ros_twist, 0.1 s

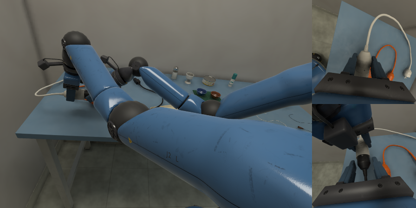R 721 63 111, 51 62 -59, 78 -62 2, 50. L 764 120 113, 30 6 -95, 77 -60 21, 41. Camera 203 353 520, 45 -66 -60, -75 -65 15

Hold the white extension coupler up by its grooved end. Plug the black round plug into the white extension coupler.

right_twist: {linear: {x: 0.000, y: 0.000, z: 0.000}, angular: {x: 0.00, y: 0.00, z: 0.00}}
right_gripper: {position: 0.062}
left_twist: {linear: {x: 0.000, y: 0.000, z: 0.000}, angular: {x: 0.00, y: 0.00, z: 0.00}}
left_gripper: {position: 0.032}
